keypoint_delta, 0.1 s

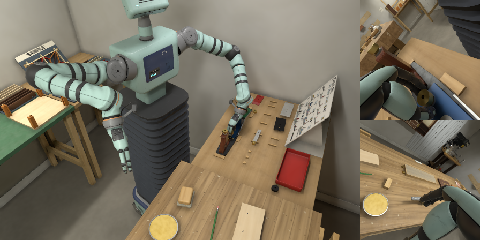R -208 661 615, 1 100 0, 29 0 -96, 81, tips 13 -10 103, 18 89 104, 3 90 105. L 248 1040 1151, 0 100 1, 58 -1 82, 31, tips 14 -18 104, 20 -61 106, 5 -61 106. Base. Camera 1081, -3 63 77, 100 5 0

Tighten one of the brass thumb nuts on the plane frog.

R500500500 L499500501485501510516501486t499501501i500499500m501500500 B500500500
